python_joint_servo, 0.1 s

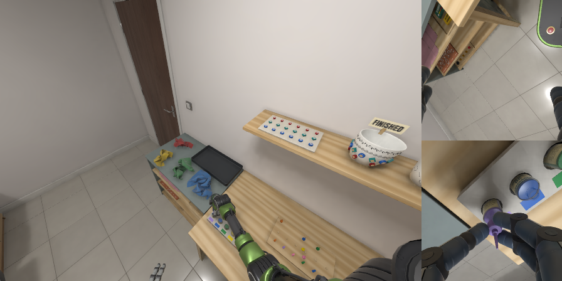R joints -19 9 69 0 -41 -168, 526 -43 871, -9 11 -99, -98 -18 7, 5, tips 0 -11 144, 12 10 147, -12 12 147. L joints -6 -56 137 0 -92 1, 166 212 1011, 48 -5 -88, -87 8 -48, 126, tips 0 75 145, 12 -74 147, -12 -74 147. Torso joints 829. Base. Camera 116 -3 1845, 76 -3 -65, -4 -100 0
right.servo_j([-0.340, 0.150, 1.208, 0.004, -0.719, -2.937])
right.gripper.move(0.005)
right.move_thumb(0.000, -0.011, 0.144)
right.move_index(0.012, 0.010, 0.147)
right.move_middle(-0.012, 0.012, 0.147)
left.servo_j([-0.105, -0.983, 2.397, 0.005, -1.610, 0.014])
left.gripper.move(0.126)
left.move_thumb(0.000, 0.075, 0.145)
left.move_index(0.012, -0.074, 0.147)
left.move_middle(-0.012, -0.074, 0.147)
torso.move(0.829)
base.move(0.000, 0.000, 0.000)

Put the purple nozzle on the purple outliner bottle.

right.servo_j([-0.337, 0.152, 1.192, 0.013, -0.703, -2.943])
right.gripper.move(0.000)
right.move_thumb(0.000, -0.007, 0.143)
right.move_index(0.012, 0.007, 0.145)
right.move_middle(-0.012, 0.004, 0.143)
